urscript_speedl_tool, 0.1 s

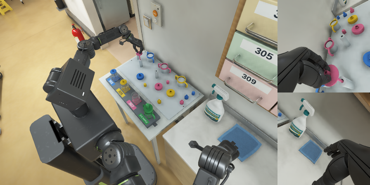R 204 695 187, 0 100 0, 80 0 60, 81, tips 13 -10 103, 18 89 104, 3 90 105, -11 90 102, -24 88 86. L -125 856 994, 0 100 0, -97 0 23, 4, tips 12 -30 104, 20 -48 106, 5 -46 105, -8 -34 49, -18 -34 44. Base. Camera 1009, -12 80 58, 99 15 0

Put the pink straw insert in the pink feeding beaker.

speedl(in_tool([0.000, 0.000, 0.000, 0.00, 0.00, 0.00]), a=5) # right
rq_move(0) # right
set_thumb([0.000, 0.000, 0.000]) # right
set_index([0.000, 0.000, 0.000]) # right
set_middle([0.000, 0.000, 0.000]) # right
set_ring([0.000, 0.000, 0.000]) # right
set_little([0.000, 0.000, 0.000]) # right
speedl(in_tool([0.140, -0.020, -0.133, 0.00, -0.01, 0.22]), a=5) # left
rq_move(255) # left
set_thumb([0.004, -0.017, -0.005]) # left
set_index([0.000, 0.011, -0.007]) # left
set_middle([0.000, 0.000, 0.000]) # left
set_ring([0.000, 0.000, 0.000]) # left
set_little([-0.002, -0.008, -0.011]) # left
set_base([0.000, 0.000, 0.00])
